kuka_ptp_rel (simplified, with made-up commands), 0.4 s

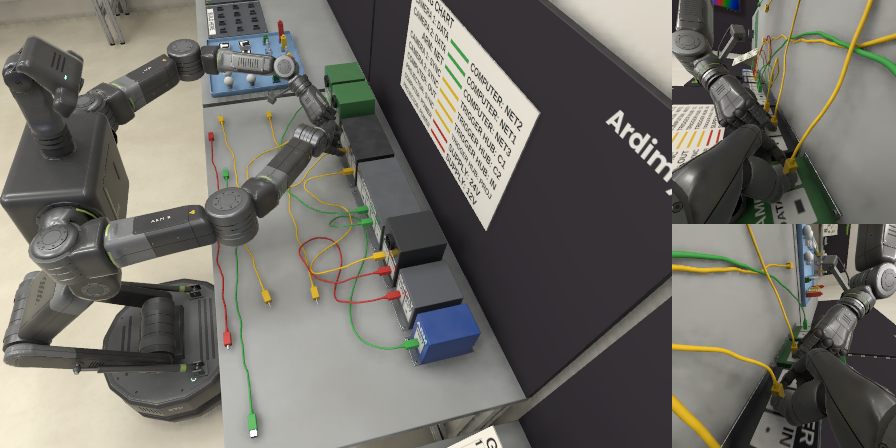R joints 100 2 -97 53 101 -32 -64, 686 124 932, 69 7 -72, -11 99 0, 1, tips 19 36 124, 17 60 125, 7 45 63, -10 43 56, -22 42 51. L joints 99 45 -94 67 129 -43 -105, 689 237 931, 69 -5 -73, 7 100 0, 2, tips 19 -35 124, 16 -59 125, 7 -45 62, -10 -43 56, -22 -42 51. Torso joints 213. Base. Camera 443 -815 1777, 15 61 -78, 97 -23 0

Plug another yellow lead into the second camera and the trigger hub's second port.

R: PTP_REL {A1 2.98, A2 1.72, A3 -4.10, A4 6.17, A5 -1.84, A6 2.51, A7 7.19}
R: GRIP(0.0)
R: SET_thumb({thumb_x -0.5, thumb_y -31.1, thumb_z 15.2})
R: SET_index({index_x -5.3, index_y 31.7, index_z 16.6})
L: PTP_REL {A1 2.82, A2 2.76, A3 -3.81, A4 5.78, A5 0.59, A6 2.77, A7 2.08}
L: GRIP(0.1)
L: SET_thumb({thumb_x -0.5, thumb_y 31.6, thumb_z 15.5})
L: SET_index({index_x -6.7, index_y -31.3, index_z 16.7})
SET_torso({t1 -1.7})
SET_base({forward 0.5, left 0.1, turn_left -0.03})
